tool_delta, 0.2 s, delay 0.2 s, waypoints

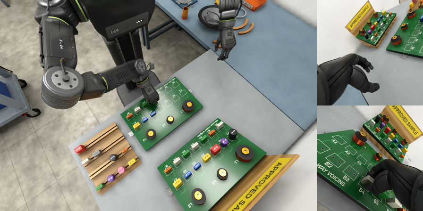R -37 683 293, 0 100 0, 61 0 -80, 6, tips 12 28 104, 19 47 105, 4 47 105, -9 36 47, -18 35 43. L 272 550 466, -1 100 0, -25 0 97, 39, tips 12 -14 105, 20 -65 106, 5 -65 105, -8 -33 56, -18 -32 50. Base. Camera 702, -2 94 35, 100 2 0

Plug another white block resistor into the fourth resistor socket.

R499500498500500499504t500497500i500503500m500503500r501499501l500500500 L500499500500500501501t500501500i500500500m500499500l500500500 B500500500
